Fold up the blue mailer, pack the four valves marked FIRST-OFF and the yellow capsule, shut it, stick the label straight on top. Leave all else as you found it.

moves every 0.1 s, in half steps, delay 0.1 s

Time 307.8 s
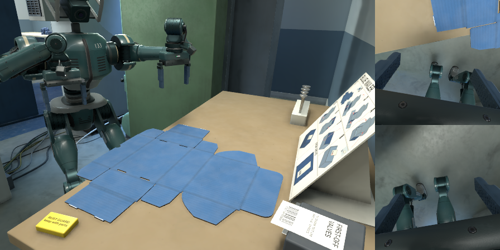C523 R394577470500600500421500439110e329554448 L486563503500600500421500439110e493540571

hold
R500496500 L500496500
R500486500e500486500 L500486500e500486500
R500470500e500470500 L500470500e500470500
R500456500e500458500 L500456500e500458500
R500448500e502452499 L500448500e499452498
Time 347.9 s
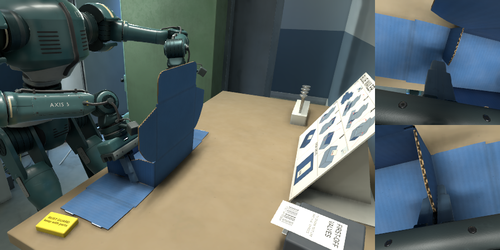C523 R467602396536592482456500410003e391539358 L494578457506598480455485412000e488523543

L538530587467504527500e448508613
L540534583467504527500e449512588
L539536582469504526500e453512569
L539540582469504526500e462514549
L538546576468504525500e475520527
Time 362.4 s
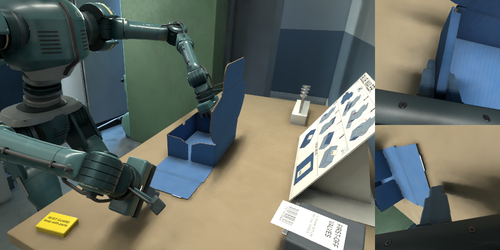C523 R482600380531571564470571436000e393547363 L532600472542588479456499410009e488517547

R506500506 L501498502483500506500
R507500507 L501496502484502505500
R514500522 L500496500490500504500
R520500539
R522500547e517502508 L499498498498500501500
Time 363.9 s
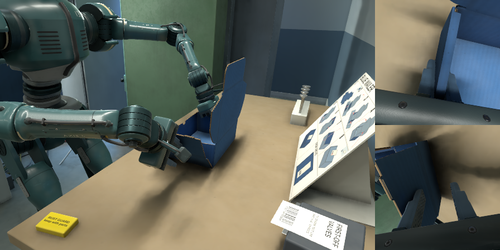C523 R494584404532567567471574439044e401544366 L532600472541589479456499410009e488517547

R532492567502498499512
R531500565e536496527
R532506563498500501496
R528508556493502504500
R523510549485500507495
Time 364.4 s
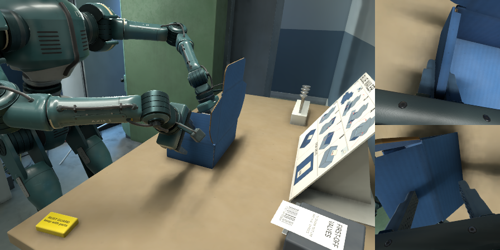C523 R502582420532567567471574439062e410543373 L532600472541589479456499410009e488517547

R518512541473498514500
R514516534459498521500
R508520521449500524500
R505522511446500527493
R502526511445498529500
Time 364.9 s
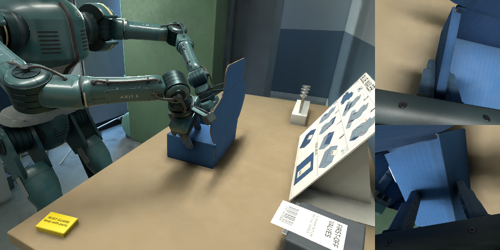C523 R506585428522587545463550422058e422535382 L532600472541589480456500410009e488517547

R501526509446500527494
R502528503451500512500
R506532501457502496494e515486535
R506536499472502485500
R508540497486500481495
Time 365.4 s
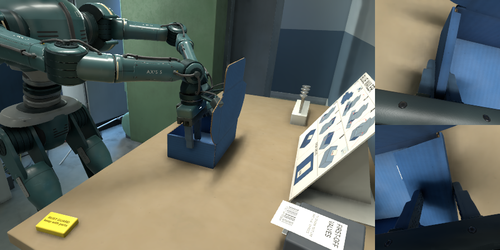C523 R506589427509600498457502410045e433526399 L532600472541589480457500410009e488517547

R507544496493500481500
R506542499496500482500
R503536498498500489497
R502532499501500494494
R499530498502500499500
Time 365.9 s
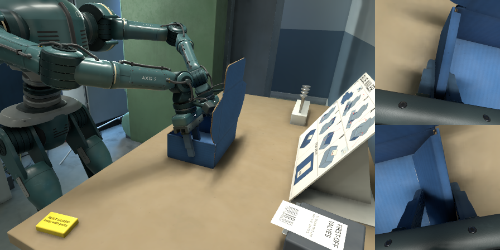C523 R508596426523597488457499410041e431528396 L532600472541589480457500410009e488517547

R498526501
R498520501499500503500
R500512500498500504494
R497508495
R496504493500498500490
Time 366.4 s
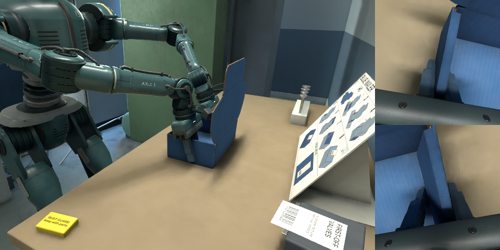C523 R507600425523597487457498410034e431530397 L532600472541589480457500410009e488517547

R493502485498500501490
R491502482498500501490
R494502483497500502490
R497504488497500502490
R499504491497500502490
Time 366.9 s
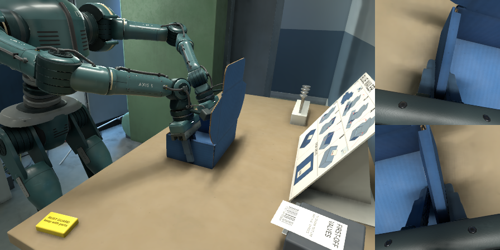C523 R506600424524596488457500410024e429530393 L531600472541589479456499410009e488517547

R497504492495500503490
R499504494495500503490
R500504496497500502491
R500504496498498501492
R501504497498498501493
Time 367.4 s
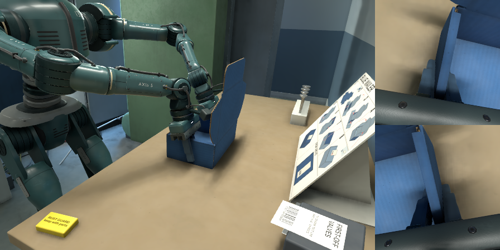C523 R506600423523597488457499410015e429530393 L531600472541589479456499410009e488517547

R502504499498500501494
R501504502498500501495
R501504502498500501495
R501504502498500501495
R499504498 L502514503
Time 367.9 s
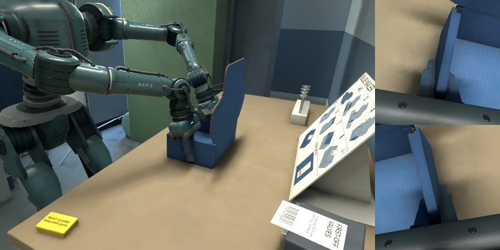C523 R506600422523596487457498410009e429530393 L532600472541589480457500410009e488517547

R499502494 L504514507
R495500489 L506514510
R495500484 L508514514
hold
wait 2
R501502490495500489508 L505514508502498496508
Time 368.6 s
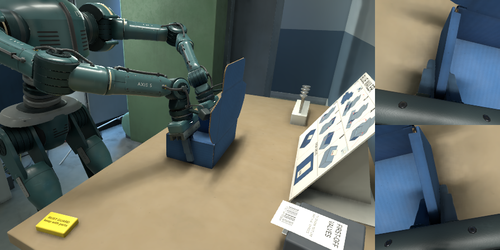C523 R505600422523596487457498410009e429530392 L532600472541589478456498410009e487518547

R507502496491500475500e490494476 L501514502e501500494
R508504497488500470500
R504508500490500473508
R501518502 L501514502
R497532502501498497500
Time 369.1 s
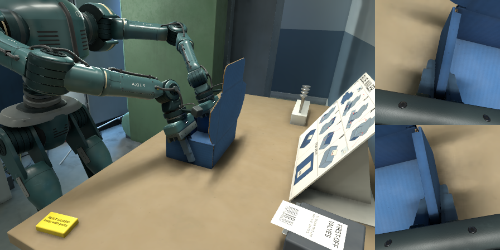C523 R506600421539590480456499410010e427529388 L531600471541589479456500410009e488517546

R497536502501498497500
R499538503499498494500
R503538501495498489500
R506536499492498484500 L503514501
hold
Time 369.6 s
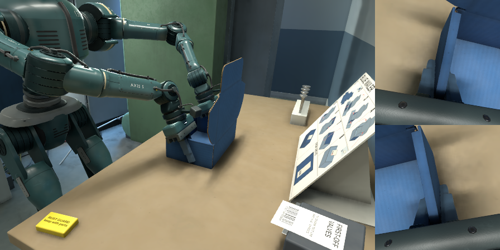C523 R506600421540589480456500410010e427530389 L531600471541589479456500410009e488517546

hold
hold
hold
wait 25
R501516502497500495520 L503504498499500498520
R501498502500500500500 L501498494500500500500
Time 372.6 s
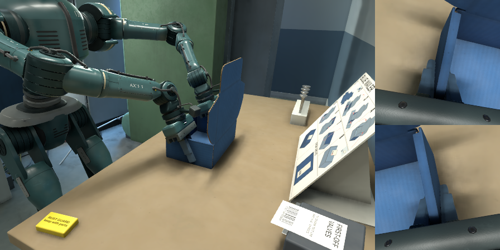C523 R507600421542588479456500410010e427530388 L531600472541589479456500410009e488517546

R503494501 L502496496
R503494498
L502498499499500498500
hold
hold
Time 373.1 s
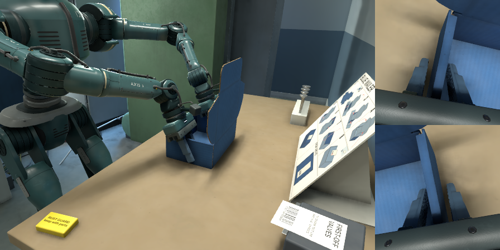C523 R507599422542589479456500410030e427530388 L532599471541589479456499410029e488517546

R500502500500500500500
hold
hold
L498502501
R502502499 L498500501
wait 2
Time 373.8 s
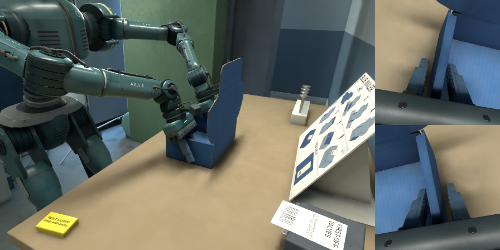C523 R507599421542588479456500410030e427530388 L531599471541589479456499410029e488517547

hold
R492464503507500512500e503474493 L493464504506500510500
R485426507512500523500e507452493 L486426508512500523500
R484404508515498528500 L482406509513500529500
R478408507515498528500 L483410511513498529500
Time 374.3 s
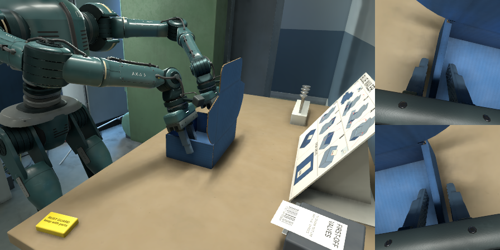C523 R505589422532593484456500410030e428525387 L530589472532593484456500410029e488512547

R458418486509500518500 L505426523508496514500
R435430463503500508500 L526442538502492496500
R412462437500498504500e435474411 L549468559496482474500e484486546
R397488421e415484402 L563486571494474459500e478494556
R386504411501496506500e399494402 L569496577491468451500e486500535
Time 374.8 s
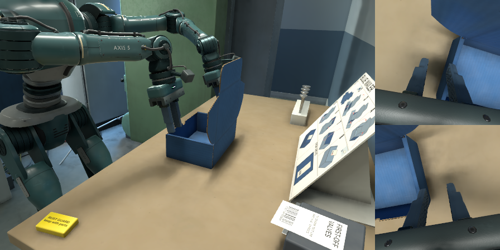C523 R489573414521597490457500410030e421515375 L536574482536593489465503407029e486505552

R383508410504492510500e390496410 L568494580490468450500e478518551
R384508412504492510500 L567492581490468450500e478530549
R384508412502492511500 L567494585490468450500e480530540
R384508412503492512500 L566490579492468449500
R384510412503492512500 L560492574492470453500
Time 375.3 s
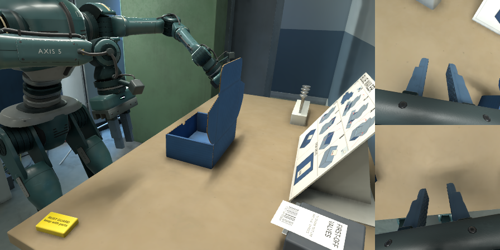C523 R460574391515599494463500407030e392514353 L554573503574567499495503400029e480508565

R381508411502492511500 L540492548495480470500
R384508412502492511500
R383506410503492512500 L501498502
R383506410503492512500 L500502500500500500500
R384506412504492510500 L500502500
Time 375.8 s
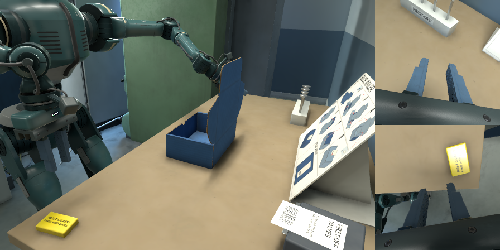C523 R429576368506600498470500405030e358514347 L560572511584553506507500400029e479512567

R390506418504494510500
R430504447501496506500
R474502481
hold
hold
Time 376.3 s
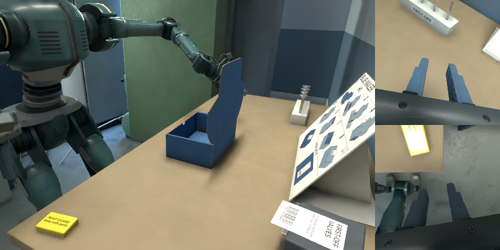C523 R411576355501600501474501403030e336513351 L560572511584553506508500400029e479513567

hold
B500503499
B502507497
B504513494
B506518491
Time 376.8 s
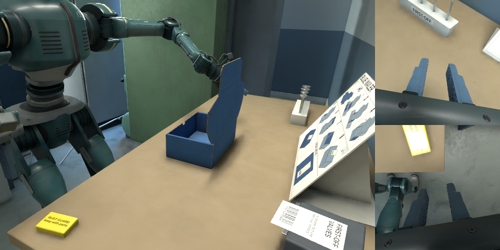C523 R412576356501600500473500404030e336513352 L562572511584553506507500400029e480513568

B507523489
B508527487
R500500500 B509531486
B510533484
B511535483
